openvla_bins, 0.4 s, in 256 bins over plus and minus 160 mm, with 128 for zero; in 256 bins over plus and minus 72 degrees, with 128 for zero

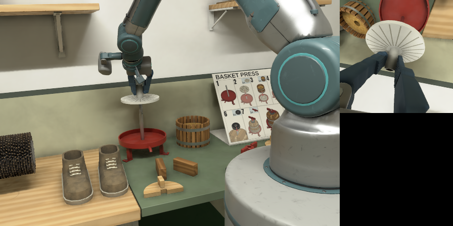R -122 -84 1167, -1 57 82, -100 6 -5, 23. Base. Camera 470, -4 -96 -26

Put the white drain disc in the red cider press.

129 168 139 128 128 128 0 128 128 128
